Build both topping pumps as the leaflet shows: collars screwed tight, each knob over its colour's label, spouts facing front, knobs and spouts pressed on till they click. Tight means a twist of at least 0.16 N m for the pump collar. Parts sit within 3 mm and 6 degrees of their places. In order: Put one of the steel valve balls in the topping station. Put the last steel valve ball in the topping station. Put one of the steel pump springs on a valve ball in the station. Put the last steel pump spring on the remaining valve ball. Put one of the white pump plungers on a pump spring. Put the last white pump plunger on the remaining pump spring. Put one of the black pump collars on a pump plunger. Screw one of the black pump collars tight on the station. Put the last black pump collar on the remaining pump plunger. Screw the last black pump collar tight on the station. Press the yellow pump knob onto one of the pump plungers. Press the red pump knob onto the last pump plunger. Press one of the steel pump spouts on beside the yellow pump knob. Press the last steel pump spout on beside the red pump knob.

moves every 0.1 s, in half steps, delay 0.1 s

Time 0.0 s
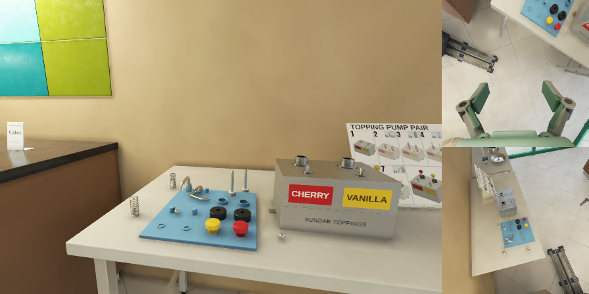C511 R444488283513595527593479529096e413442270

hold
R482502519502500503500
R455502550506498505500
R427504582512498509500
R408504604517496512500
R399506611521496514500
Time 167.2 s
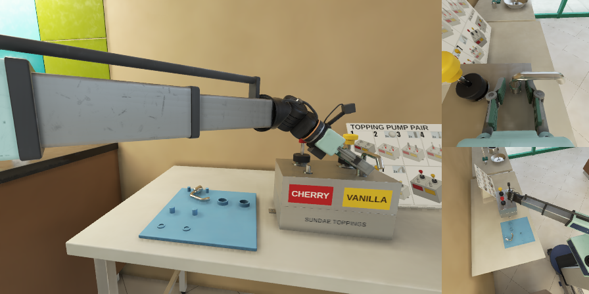C511 R590537375581557488485499401038e524505367

R410426524501478502500
R387436534501472502500
R373464545503468500500
R367490550503466500500
R366514555502464499500
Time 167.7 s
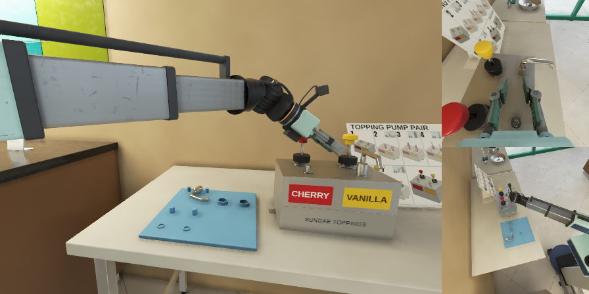C511 R571526381582557501501500400030e508495364

R366530558503464500500
R367538560501464502500
R367542560501464502500
R367544560501464502500
R367544560501464502500
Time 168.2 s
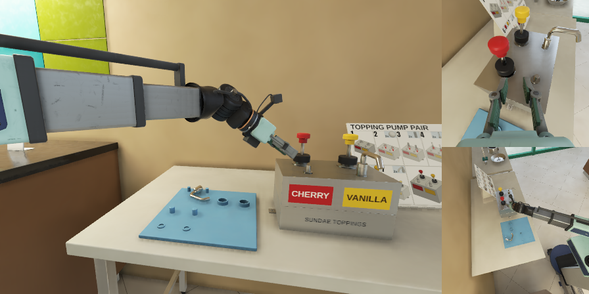C511 R545532392579557521525501403030e485499362

R367544560501464502500
R367544560501464502500
R367544560503464500500
R367544560503464500500
R365544561501462502500
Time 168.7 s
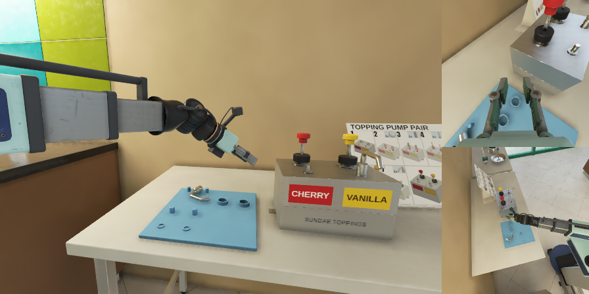C511 R519541404572557540547502412030e465507362

R365544561501462502500
R367546560501464502500
R368546559501464502500
R370552557502464503500
R376558555501464502500
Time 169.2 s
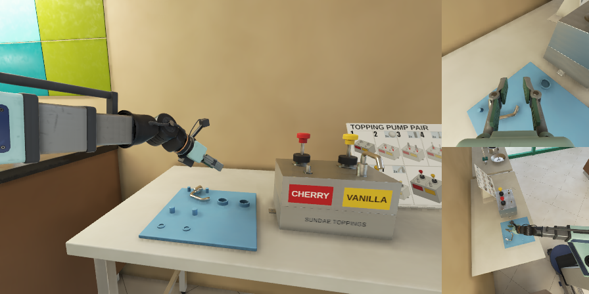C511 R493550416560557556567503426030e448514362

R402566543501470502500
R432568530501478502500
R464552515501486502500
hold
R494514502
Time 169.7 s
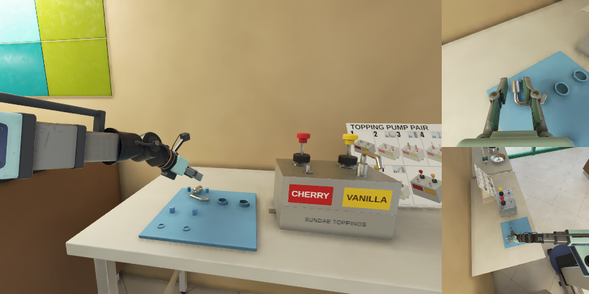C511 R477561423550556566578504438030e438524364

hold
hold
R500500500
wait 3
R504520505
R507538509500498500500
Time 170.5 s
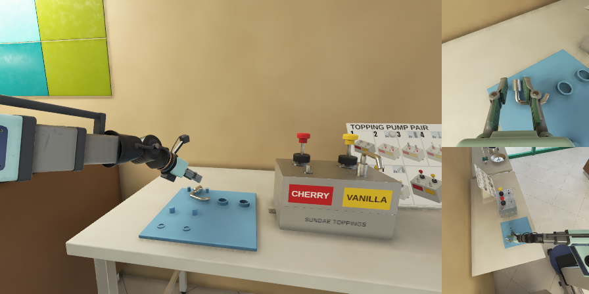C511 R477562423549557567579504439030e438525363

R510554513500496500500
R513558513
R510552510
R507540509500498500500
R504526505
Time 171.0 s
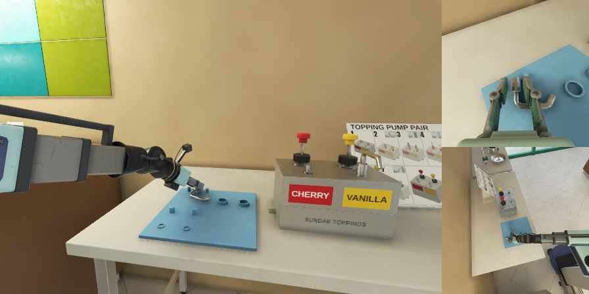C511 R479571425548556567580504440030e440532365

hold
hold
R500502500500500500470
hold
hold
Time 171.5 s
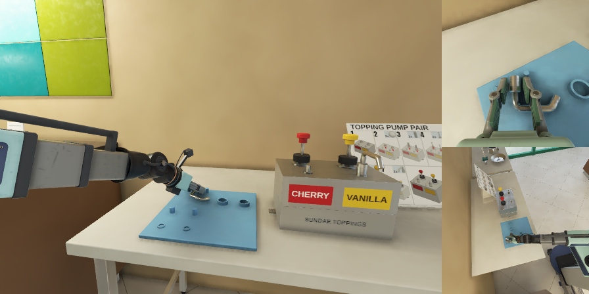C511 R479574426547557568580504441030e441535366

hold
hold
hold
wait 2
R498470501
R504440499500502503500
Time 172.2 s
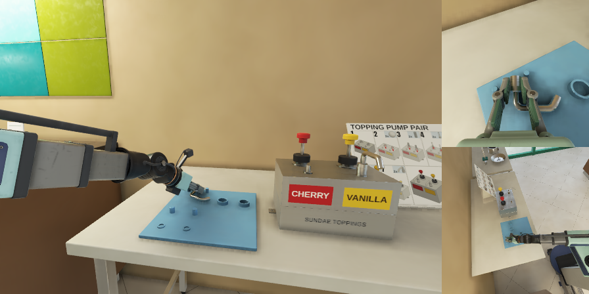C511 R479574426547557568580504440021e441535366

R526418485501510514500
R554416468500520530500
R582424452501532547500
R602430442500542563500
R610436436501550573500
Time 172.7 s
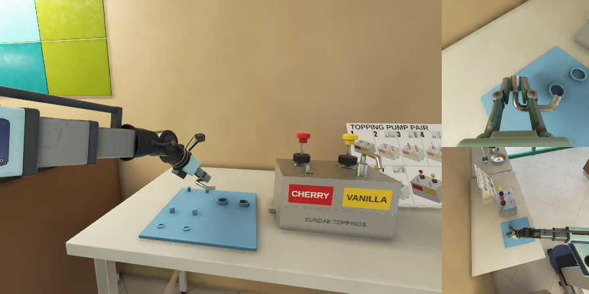C511 R488560421545564562571517432021e447522365

R613438433501554577500
R614440432501554580500
R614440432501554580500
R614440432501554580500
R614438432500554578500
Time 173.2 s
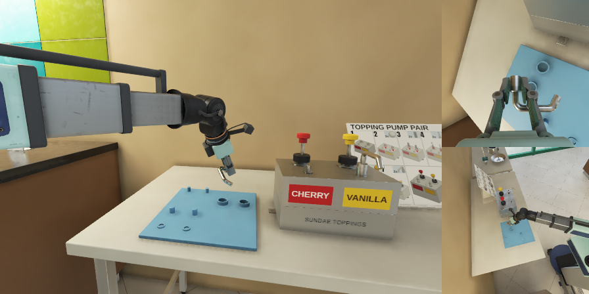C511 R510548408525583550526544414021e475503361

R616438431500556578500
R617438432500554581500
R615438434500554581500
R615440434501554580500
R615438434500554578500
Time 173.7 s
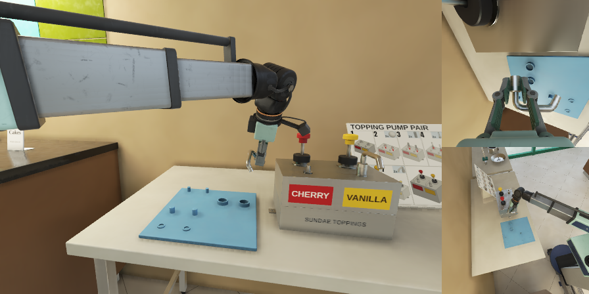C511 R532536395496588547468543415021e511489355

R617440432501554580500
R619450431501554580500
R615466434500552578500
R591500448500544566500
R562530465499532548500
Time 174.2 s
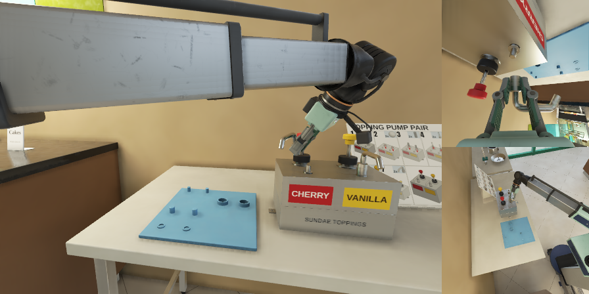C511 R555527382469578554424514436021e547484342

R532538483500520530500
hold
R505512496
hold
hold
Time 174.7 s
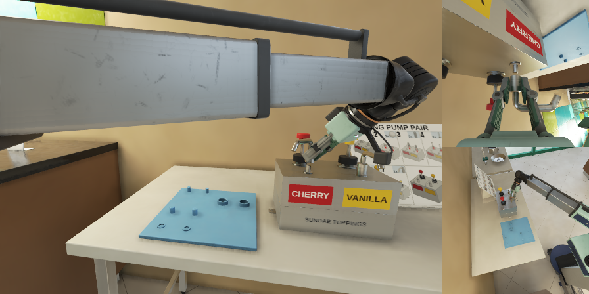C511 R560531379462572558416500445021e559492336

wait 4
R500502500
R499506498
R499510498
R499514498
R500514500
R500516500
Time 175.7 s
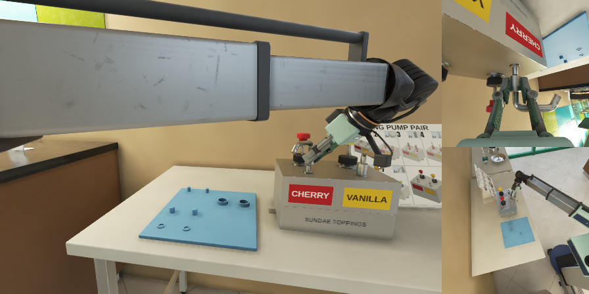C511 R560533378462572558416500445021e559493335

R500516500
R499518498
R500518497
R500516497
R500514497
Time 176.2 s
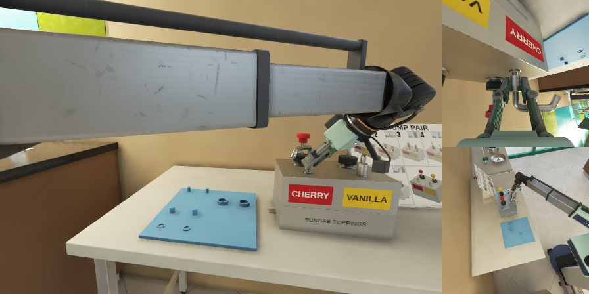C511 R560536379462572558416500445021e559496335

hold
hold
hold
hold
R500500497500500500517
hold
